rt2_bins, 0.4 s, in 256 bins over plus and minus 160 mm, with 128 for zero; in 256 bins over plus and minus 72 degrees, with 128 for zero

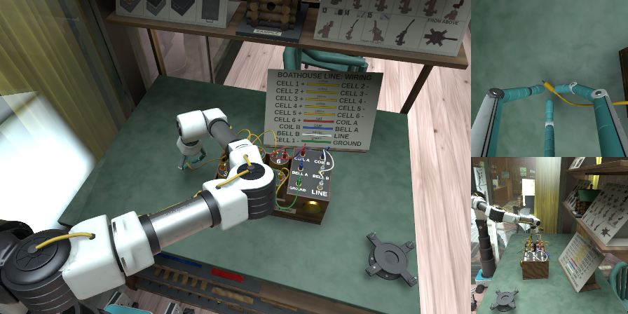R 592 -211 50, 23 24 -94, -66 -68 -33, 22, tips 0 -17 199, 15 8 199, -15 9 199. Base. Camera -84 -555 992, 60 14 -78, 19 -98 -3

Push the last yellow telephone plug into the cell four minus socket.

0 129 129 124 128 128 127 222 128 128 128 128 128 128 128 128 128 128 128 128
